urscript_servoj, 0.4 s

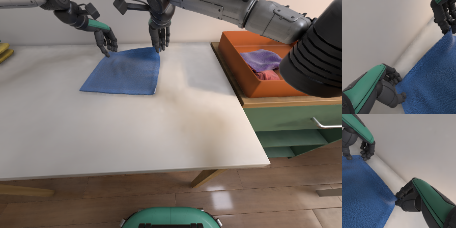R joints 119 6 -92 58 67 -62 48, 750 56 844, 10 2 -99, 98 19 10, 0, tips 13 44 124, 22 52 126, 1 51 126, -12 47 122, -27 49 109. L joints -46 146 51 56 126 -41 -8, 782 262 818, 4 -1 -100, -95 32 -4, 32, tips 15 -24 124, 21 -70 125, 4 -71 125, -13 -71 121, -28 -73 109. Torso joints 80. Base. Head 0 32. Camera 246 0 1085, 59 0 -81, 0 -100 0
servoj([2.0803, 0.1004, -1.6045, 1.0036, 1.1612, -1.0747, 0.8307]) # right
rq_move(255) # right
set_thumb([0.013, 0.044, 0.124]) # right
set_index([0.022, 0.052, 0.126]) # right
set_middle([0.001, 0.051, 0.126]) # right
set_ring([-0.012, 0.047, 0.122]) # right
set_little([-0.027, 0.049, 0.109]) # right
servoj([-0.8006, 2.5539, 0.8888, 0.9811, 2.1943, -0.7185, -0.1451]) # left
rq_move(171) # left
set_thumb([0.015, -0.024, 0.124]) # left
set_index([0.021, -0.070, 0.125]) # left
set_middle([0.004, -0.071, 0.125]) # left
set_ring([-0.013, -0.071, 0.121]) # left
set_little([-0.028, -0.073, 0.109]) # left
set_torso([0.080])
set_base([0.000, 0.000, 0.0000])
set_head([-0.0014, 0.5589])

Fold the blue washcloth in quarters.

servoj([2.0792, 0.0972, -1.6041, 0.9971, 1.1629, -1.0738, 0.8263]) # right
rq_move(254) # right
set_thumb([0.019, 0.080, 0.105]) # right
set_index([0.019, 0.030, 0.115]) # right
set_middle([0.005, 0.040, 0.120]) # right
servoj([-0.8145, 2.5571, 0.8918, 0.9718, 2.1965, -0.7133, -0.1517]) # left
rq_move(168) # left
set_thumb([0.015, -0.023, 0.124]) # left
set_little([-0.028, -0.074, 0.109]) # left
set_base([0.000, 0.000, 0.0006])
